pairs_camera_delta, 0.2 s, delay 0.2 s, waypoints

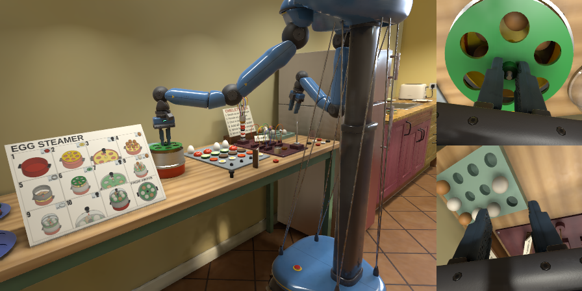R 498 -235 1806, -11 87 48, 42 48 -77, 47. L -248 -14 1281, 4 97 25, -94 13 -33, 19. Base. Camera 446, -5 -97 -25

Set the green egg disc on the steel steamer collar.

R: position x=+1 y=-1 z=+0 | L: position x=+0 y=+4 z=+1 rotation rx=+0.1 ry=+0.4 rz=+0.4 grip=-7 | base forward=+0 left=+0 turn_left=+0.0
